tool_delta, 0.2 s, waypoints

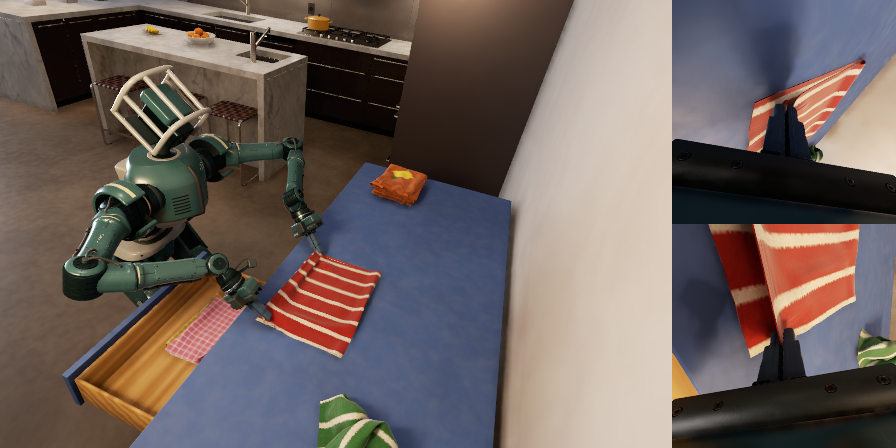R -116 895 789, 70 70 -18, 65 -71 -26, 2. L 24 896 1108, 50 65 -57, 65 -72 -26, 2. Base. Camera 1761, 6 57 82, 100 -10 0

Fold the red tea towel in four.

R499499502501500500498 L501500501502501499498
